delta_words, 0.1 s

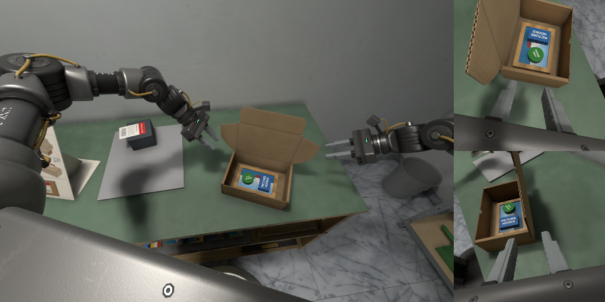R 356 513 400, -78 58 24, 29 0 96, 36. L -49 531 453, 61 77 -18, -31 2 -95, 38. Base. Head 15 52. Camera 1513, 0 79 62, 100 0 0

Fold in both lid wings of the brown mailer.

R right 1 L left 19 up 20 away 48 tipnear 5 ccw 1 tipright 12 B500500500
